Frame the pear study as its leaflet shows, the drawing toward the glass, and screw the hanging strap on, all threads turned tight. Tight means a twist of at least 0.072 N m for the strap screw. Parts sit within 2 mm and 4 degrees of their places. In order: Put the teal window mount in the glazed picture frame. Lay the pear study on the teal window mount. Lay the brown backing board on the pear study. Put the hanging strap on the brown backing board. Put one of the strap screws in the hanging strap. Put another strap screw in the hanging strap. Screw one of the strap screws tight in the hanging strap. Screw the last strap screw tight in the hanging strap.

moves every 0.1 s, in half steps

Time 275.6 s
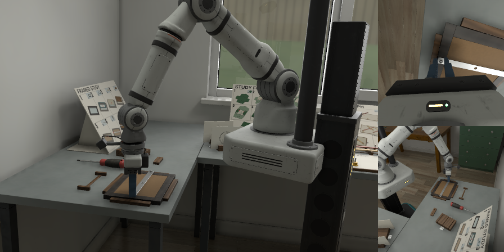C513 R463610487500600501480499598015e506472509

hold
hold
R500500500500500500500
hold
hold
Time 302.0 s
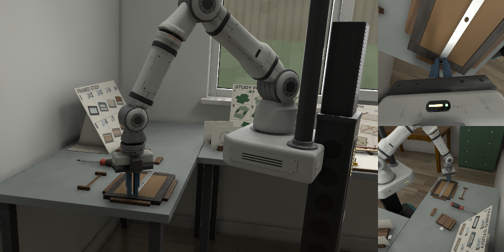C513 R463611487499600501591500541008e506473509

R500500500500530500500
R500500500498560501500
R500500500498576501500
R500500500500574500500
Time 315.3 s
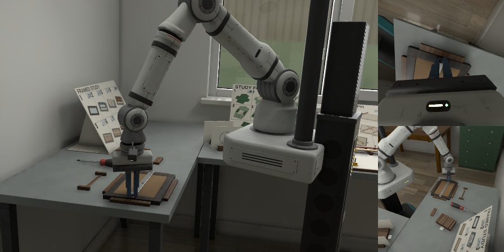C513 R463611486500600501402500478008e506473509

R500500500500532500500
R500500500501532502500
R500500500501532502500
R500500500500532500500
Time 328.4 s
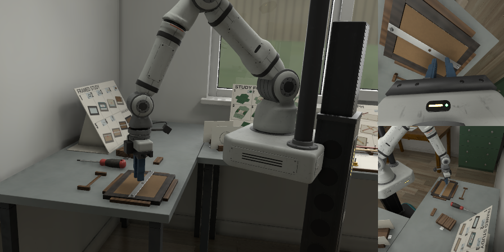C513 R465604504499600499553500415020e508464520

R507498543500410500500
R507498543500408500500
R507500543500408500500
R507500543500408500500
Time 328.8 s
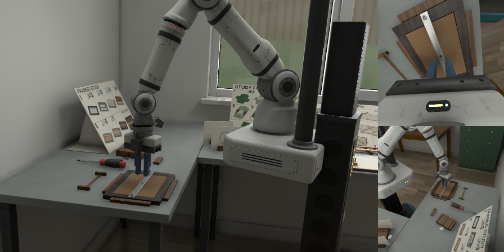C513 R467604513500600499594500465020e508463526

R507498543500410500500
R507498543500410500500
R507498543500410500500
R507498543500408500500
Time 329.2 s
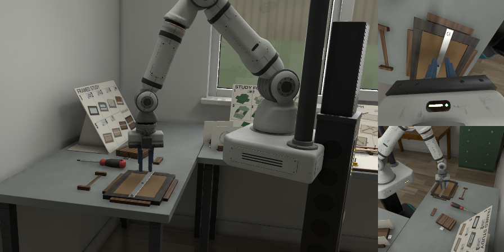C513 R468603522500600499596500529020e508461531

R507500543500408500500
R507500543500410500500
R507500543500410500500
R506498538500410500500
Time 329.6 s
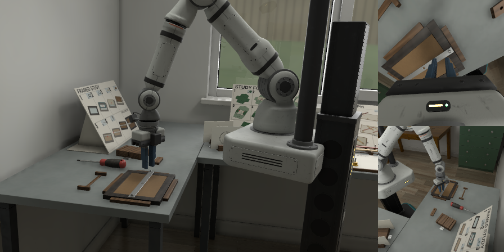C513 R470603531501600500558500582020e508460537

R505502532500416500500
R504512526500440500500
R502522520500468500500
R502530511500488500500
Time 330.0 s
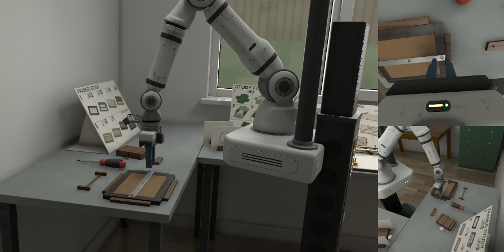C513 R471606536501600500517500599020e506461540

R502532503500496500480
R500522500
R500508500
hold
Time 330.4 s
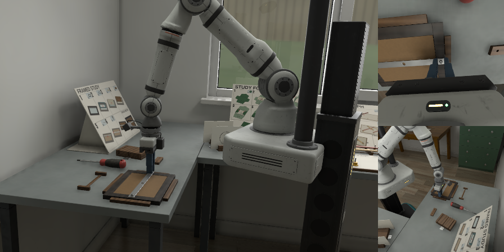C513 R471610537501600500515500599011e503465540

hold
hold
hold
hold
R500498500500550500500
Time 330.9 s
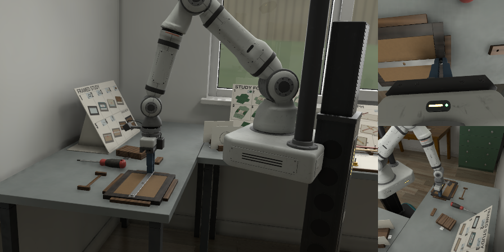C513 R471610537501600500518500598008e503465540

R500500500500598500500
R500500500500620500500
R500498500502622499500
R499500498502624499500
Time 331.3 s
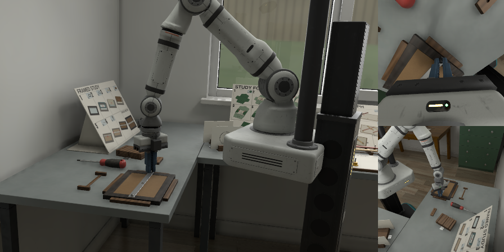C513 R471610537501600500586500550008e503465540

R499500498503624501500
R499500498503622501500
R499500498500622500500
R499500498500622500500
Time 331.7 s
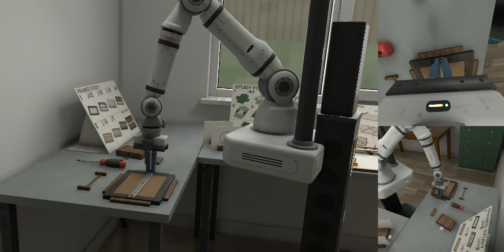C513 R471610537500600500594500465008e503465540

R499500498500624500500
R499500498500624500500
R499500498501622502500
R499500498501622502500
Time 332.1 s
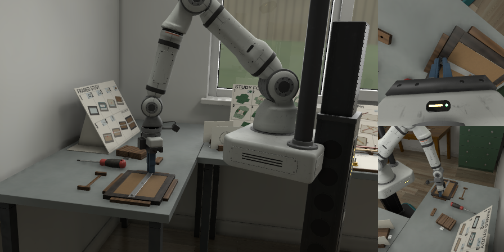C513 R471610537500600500542500409008e503465540

R497500499500622500500
R497500499500624500500
R497500499500624500500
R498500501501624502500
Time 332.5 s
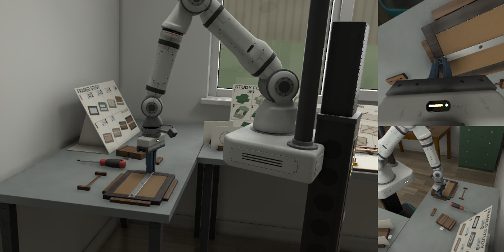C513 R471610537500600500446500416008e503465540

R498498501501622502500
R498498501502622499500
R498500501502622499500
R498500501503624501500
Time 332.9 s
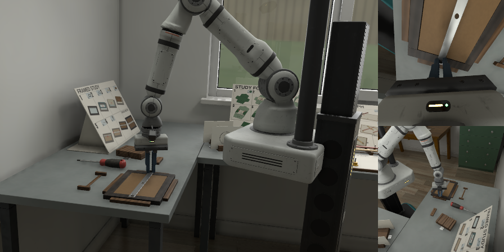C513 R471610537500600500401500488008e503465540

R498500501501624502500
R500500500501622502500
R500500500501622502500
R500500500502624499500
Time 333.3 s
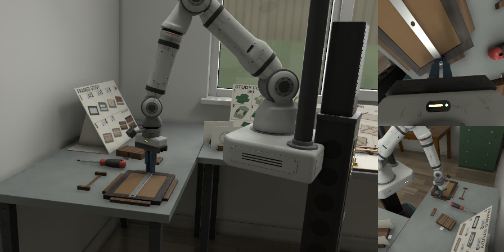C513 R471610537500600501428499569008e503465540

R500498500500616500510
R500498500500574500507
hold
R500500500500504500500
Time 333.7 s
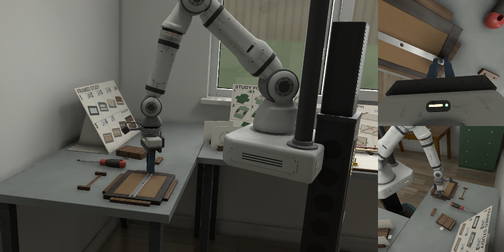C513 R471610537500600500464500593015e503465540

R500500500500492500500
R500500500500452500500
R500500500500406500500
R500500500500382500500
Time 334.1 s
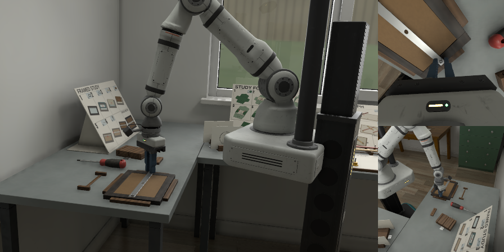C513 R470610537500600501428500569015e503465540

R502500499500376500500
R502500499498376501500
R500500500497378499500
R500500500499378498500
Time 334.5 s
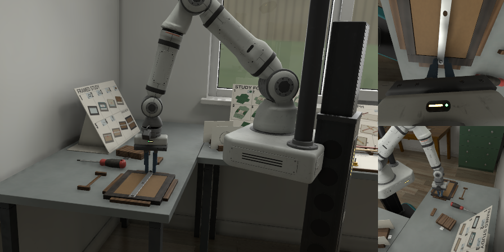C513 R471610537500600500401500488015e503465540

R500500500500376500500
R500498500498376501500
R501498502498378501500
R500500500500378500500
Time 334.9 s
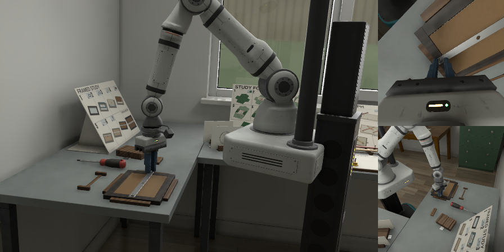C513 R471610537499600500447499415015e503464540

R500500500500376500500
R500500500500376500500
R500500500500378500500
R502500499500378500500
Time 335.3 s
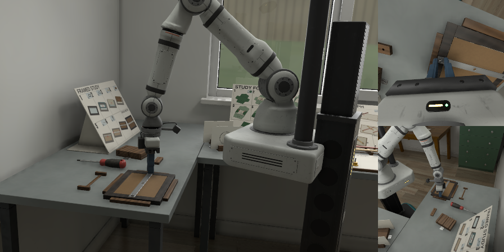C513 R471610537499600500532500405015e503465540

R502500499499376498500
R501498502499376498500
R500498500498378501500
R500500500498378501500
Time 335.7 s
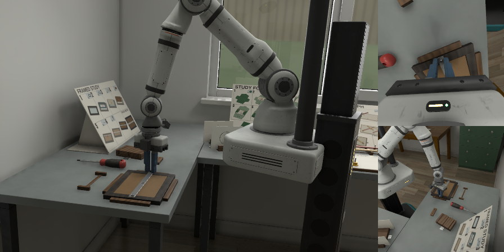C513 R471610537500600499594500465015e503465540

R500500500500378500500
R500500500500376500500
R500500500498376501500
R500500500498376501500
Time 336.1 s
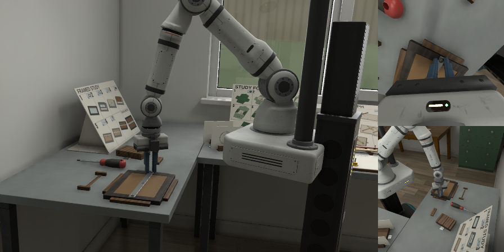C513 R471610537500600500586500551015e503465540

R500500500500378500500
R500498500500378500500
R500498500498386501485
R500500500498426501500
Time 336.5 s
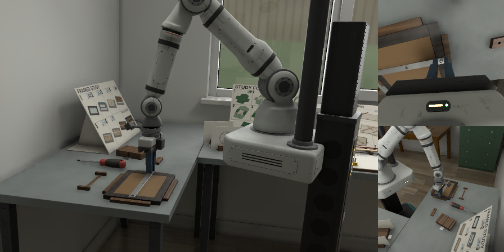C513 R471610537500600500521500598015e503465540

R500500500500470500500
hold
hold
hold
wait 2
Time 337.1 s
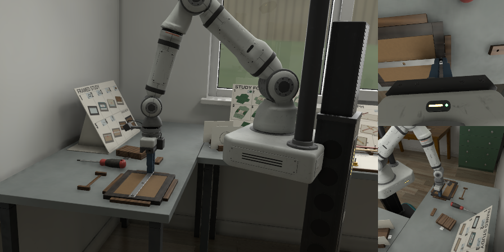C513 R471610537500600500515499599008e503465540

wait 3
R499498498
hold
hold
R499498498500550500500
R499498498500598500500
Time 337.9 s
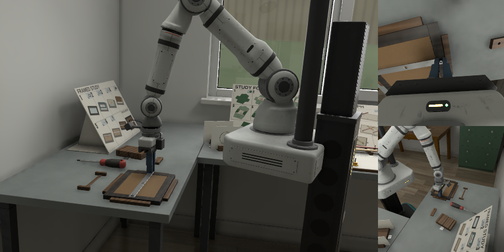C513 R471610537501600500537499593008e503465540

R499498498500622500500
R499498498500624500500
R499498498500624500500
R499500498502624499500
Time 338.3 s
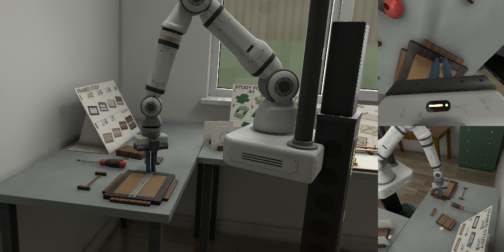C513 R471610537500600499595500531008e503465540

R499500498502624499500
R499498498502624499500
R499498498501624502500
R499498498501624502500
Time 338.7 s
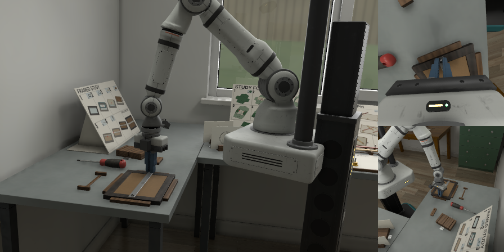C513 R471610537500600500584500446008e503465540

R499498498500624500500
R499498498500624500500
R499500498500626500500
R499500498500626500500
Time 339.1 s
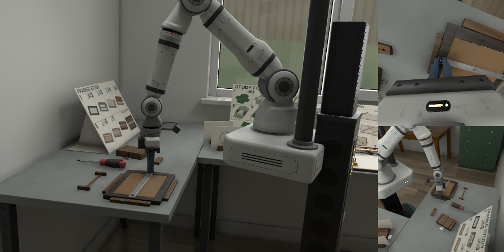C513 R471610537500600500510500401008e503465540

R499498498500624500500
R499498498500624500500
R499498498501624502500
R499498498503624501500
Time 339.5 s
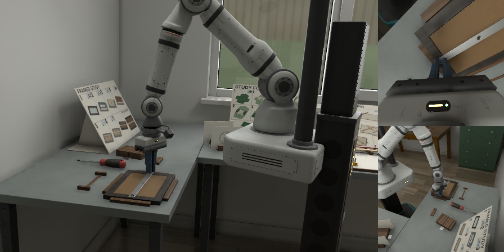C513 R471610537499600500430500429008e503465540

R499498498500624500500
R499500498500624500500
R499500498500624500500
R499498498500624500500
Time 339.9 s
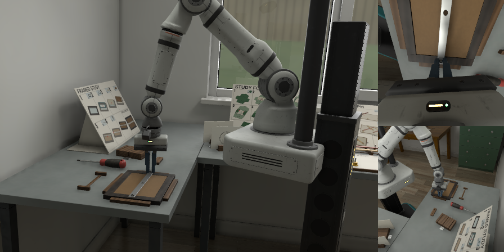C513 R471611537500600501400500509008e503465540

R499498498501624502500
R499498498501624502500
R499498498501624502500
R499498498500616500510
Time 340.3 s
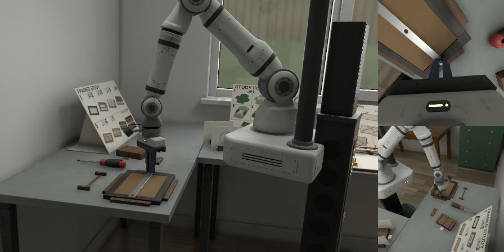C513 R471610537500600501444500583008e503465540

R499498498500574500507
R500500500500530500500
hold
R500500500500492500500
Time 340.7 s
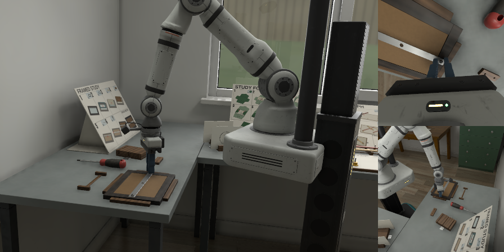C513 R471610537500600500464500593015e503465540

R500500500500450500500
R500500500500406500500
R500500500498382501500
R502498499498378501500
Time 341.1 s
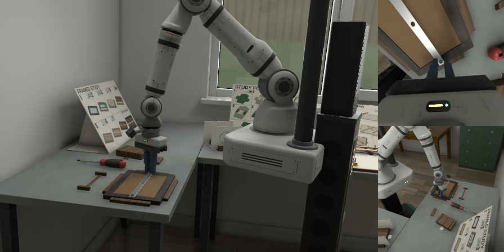C513 R470610537500600500414500551015e503465540

R501498502500376500500
R500500500500376500500
R500500500499378498500
R500500500499378498500
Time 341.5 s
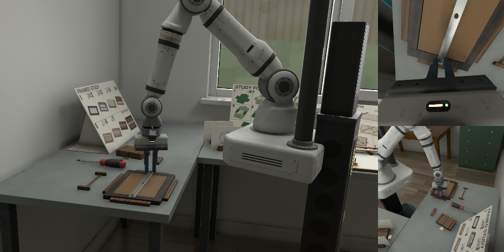C513 R471610537500600500406500466015e503465540

R500500500498376501500
R500500500498376501500
R502498499500378500500
R500498500500378500500
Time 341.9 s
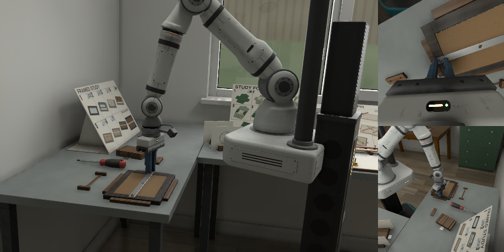C513 R471610537499600500467500406015e503464540

R500500500500376500500
R501500502499376498500
R502500499499378498500
R500500500498378501500
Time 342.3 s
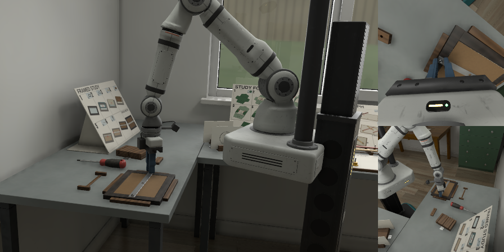C513 R471610537500600500552499415015e503465540

R500500500498376501500
R500498500500376500500
R500498500500378500500
R500500500498378501500
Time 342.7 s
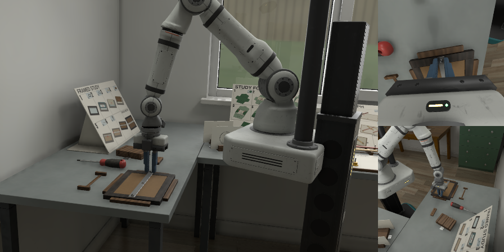C513 R471610537500600500597500476015e503465540

R500500500498378501500
R500500500500376500500
R500498500500376500500
R500500500500376500500
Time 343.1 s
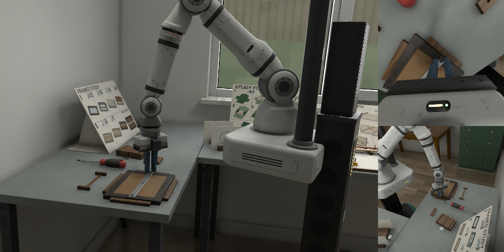C513 R471610537501600500573499568015e503465540

R501500502498378501500
R500500500498386501485
R500498500500426500500
hold
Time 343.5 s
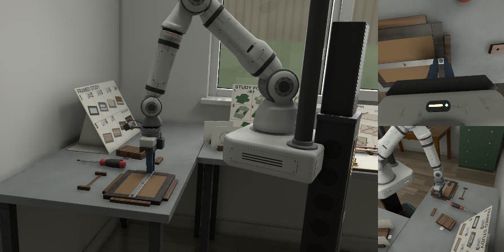C513 R471610537500600501516499599010e503465540

R500500500500496500500
hold
hold
hold
hold
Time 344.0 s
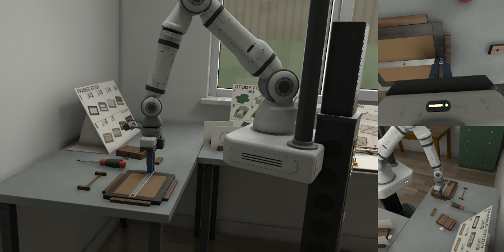C513 R471610537500600501516499599008e503464540

R500500500500550500500
R500500500500598500500
R500500500500620500500
R500500500500622500500
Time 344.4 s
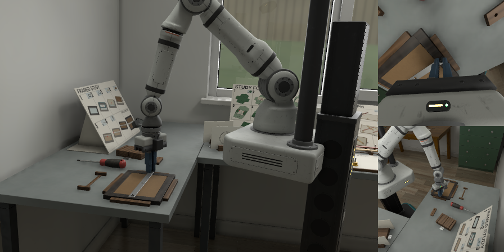C513 R471610537500600500565500576008e503464540

R500500500502624499500
R499500498502624499500
R499500498502622499500
R499500498500622500500
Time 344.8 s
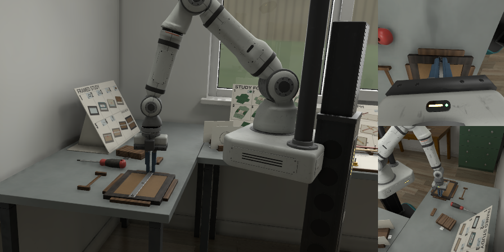C513 R471610537501600500599499486008e503465540

R499500498501622502500
R499500498501622502500
R499500498500622500500
R499500498500624500500
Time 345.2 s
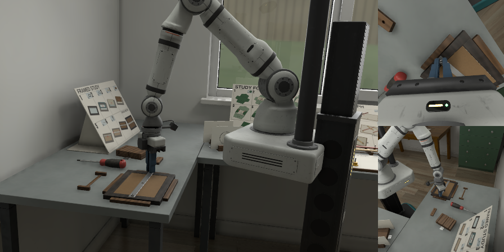C513 R471610537500600500552500415008e503464540

R499500498500624500500
R499500498500622500500
R499500498500622500500
R499500498500624500500
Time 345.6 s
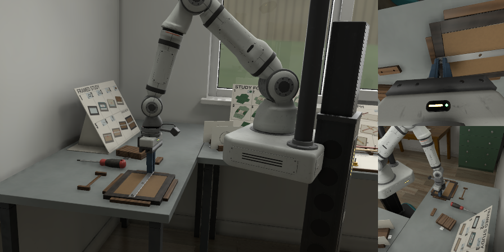C513 R471610537500600500467500406008e503464540

R500500500500624500500
R500500500500622500500
R500500500502622499500
R500500500502622499500
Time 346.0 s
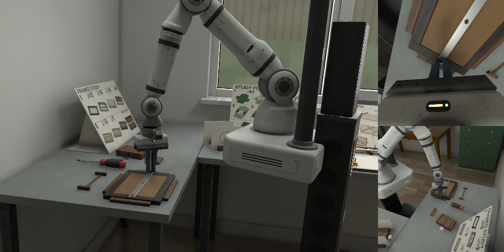C513 R471610537500600500406500466008e503464540

R500500500503624501500
R500500500501624502500
R500500500501622502500
R500500500500622500500
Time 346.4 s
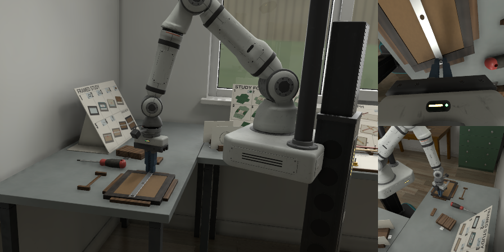C513 R471610537500600501414500551008e503465540

R500500500500622500500
R500500500500616500510
R500500500502574499507
R500500500502530499500
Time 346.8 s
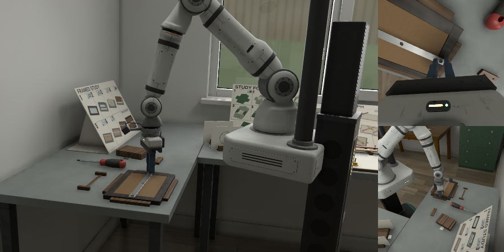C513 R471610537501600500464500593018e503465540

hold
R500500500500492500500
R500500500498452501500
R500500500498410501500
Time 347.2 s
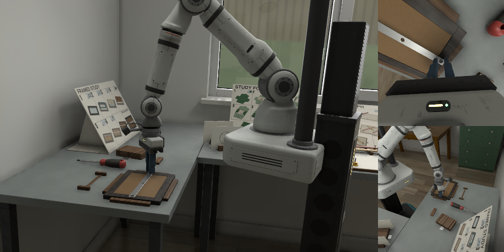C513 R471610537500600500445500583015e503465540

R500498500500388500500
R500498500500382500500
R500500500498382501500
R500500500498384501500
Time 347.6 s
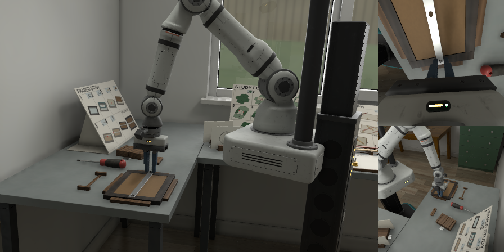C513 R471610537499600500401499515015e503465540

R500500500500384500500
R502498499500382500500
R502500499499382498500
R500500500499384498500
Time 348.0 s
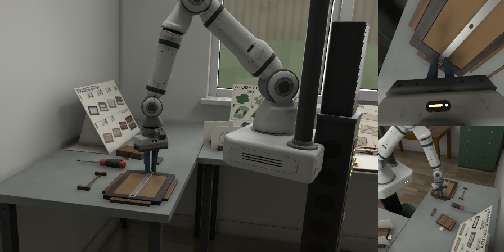C513 R471610537499600500417500444015e503464540

R500500500500384500500
R500498500498384501500
R500498500498382501500
R500500500500382500500
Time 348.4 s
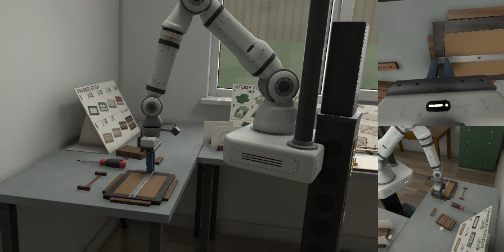C513 R471610537499600499497499400015e503464540

R500500500500384500500
R500500500500384500500
R500500500500384500500
R500500500500382500500
